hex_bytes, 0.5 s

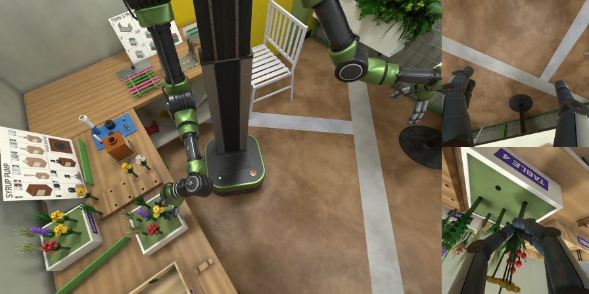R -284 799 174, -45 82 -36, 86 29 -42, 0, tips 0 -9 146, 12 4 146, -12 12 147. L 753 751 599, 0 100 0, -13 0 99, 126, tips 0 75 145, 12 -74 147, -12 -74 147. Base. Camera 942, -7 86 50, 100 8 0

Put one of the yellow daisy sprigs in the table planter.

841833885800800800FFF800800800800800800800800800800800800800800800000800800800800800800800800800800800800
